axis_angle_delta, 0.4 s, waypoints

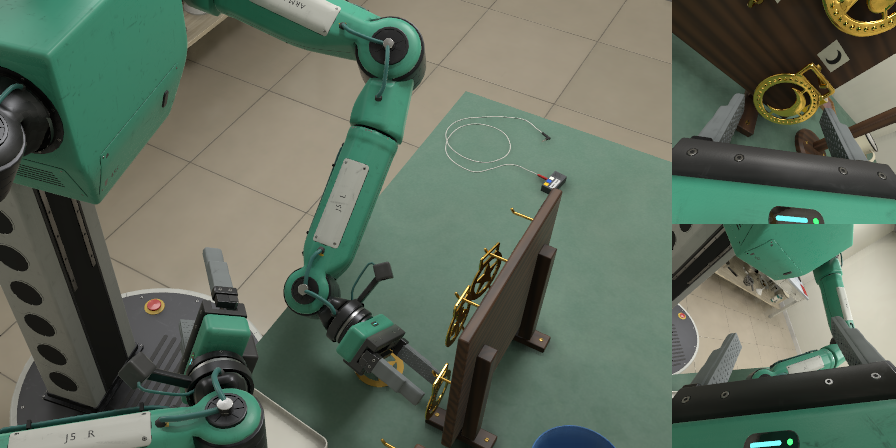R 388 -296 308, -56 82 -13, 25 31 92, 100. L 639 -175 75, 92 -34 -19, -16 -78 61, 84. Camera 746 -827 1064, -24 65 -72, 94 33 0

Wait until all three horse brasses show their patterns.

right position: 0.0 0.0 0.0
left position: -5.1 3.5 3.8; rotation: 0.47 -0.88 -0.05 0.9; gripper: 9.8
